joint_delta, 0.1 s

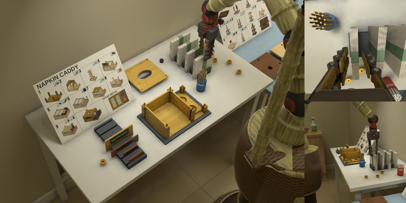R joints -5 24 30 85 0 41 -102, 635 56 141, 1 0 -100, 96 29 1, 33. Torso joints 287. Base. Camera -621 863 1447, 61 -25 -75, -38 -92 0

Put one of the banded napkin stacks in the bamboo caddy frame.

R500500500500500500501467 B500500500
